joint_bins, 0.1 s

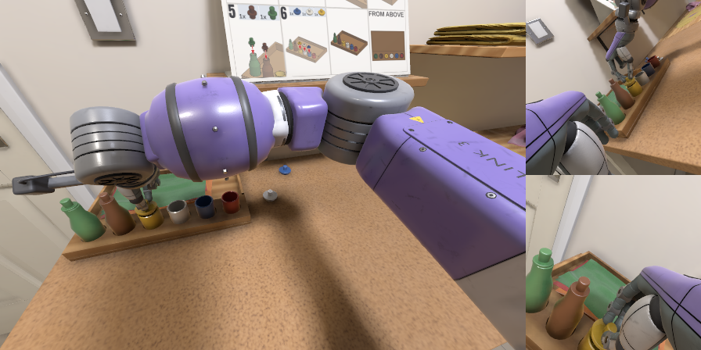R joints 136 9 -94 99 -125 76 -90, 556 130 94, 10 12 -99, 98 15 12, 7, tips 16 38 123, 23 60 125, 6 60 124, -10 43 56. L joints 125 110 -88 111 137 -52 -60, 414 389 98, 24 -24 -94, -66 67 -34, 51, tips 15 -14 124, 21 -80 125, 4 -80 125, -13 -81 122. Torso joints 253. Base. Head -17 36. Camera 214 -26 370, 77 -24 -59, -29 -96 0

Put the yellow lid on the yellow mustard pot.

127 128 128 129 127 128 128 0 128 128 128 128 128 128 128 128 128 128 128 128 128 128 128 128 128 128 128 136 128 128 128 128 128 128 128 128 128 128 128 128 128 128 128 128 128 128
